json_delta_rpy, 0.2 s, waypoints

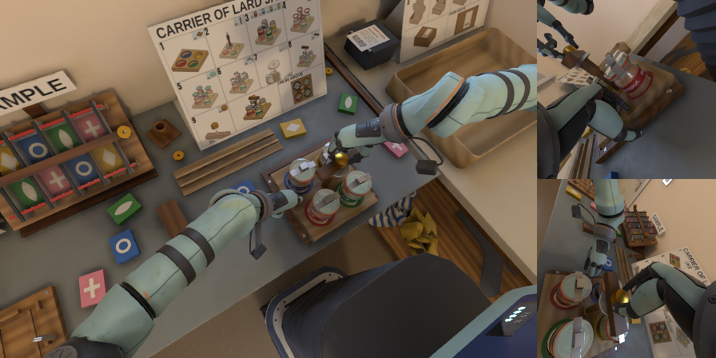R 394 -76 178, 0 0 -100, 66 75 0, 13, tips 13 21 104, 12 57 106, 5 36 62. L 391 34 32, 1 -23 -97, -2 97 -23, 22, tips 13 -15 104, 13 -64 105, 6 -36 62. Base. Camera 255 210 656, 33 -25 -91, -51 -86 6

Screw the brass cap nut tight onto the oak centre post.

{"right": {"position": {"x": 0.2, "y": -0.2, "z": -0.2}, "grip": 0.00, "thumb": {"thumb_x": 5.0, "thumb_y": 38.1, "thumb_z": -19.5}, "index": {"index_x": 8.0, "index_y": -38.0, "index_z": -22.5}, "middle": {"middle_x": 0.0, "middle_y": 0.0, "middle_z": -2.5}}, "left": {"position": {"x": -0.4, "y": 0.6, "z": -6.1}, "rotation": {"roll": 0.9, "pitch": 0.0, "yaw": -0.1}, "grip": 0.26, "thumb": {"thumb_x": 0.1, "thumb_y": 0.0, "thumb_z": 0.0}, "index": {"index_x": 0.5, "index_y": 3.0, "index_z": 0.6}, "middle": {"middle_x": 0.0, "middle_y": 0.0, "middle_z": -0.3}}}
